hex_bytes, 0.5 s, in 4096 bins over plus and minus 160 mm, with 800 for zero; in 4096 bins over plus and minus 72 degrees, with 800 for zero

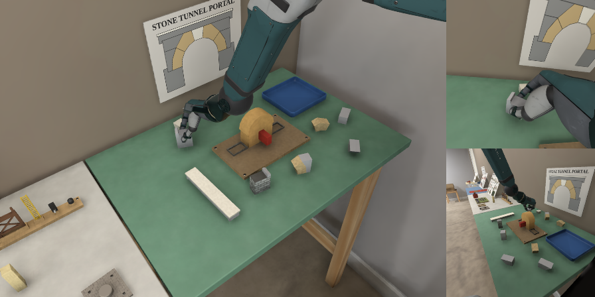R -137 613 714, -50 86 -10, -22 -1 98, 10, tips 15 30 125, 15 65 126, 7 44 69. Base. Camera 655, -4 69 73, 100 5 0

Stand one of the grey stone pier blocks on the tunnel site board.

8247FE8048DA593550FFF800800800800800800800800800800800800
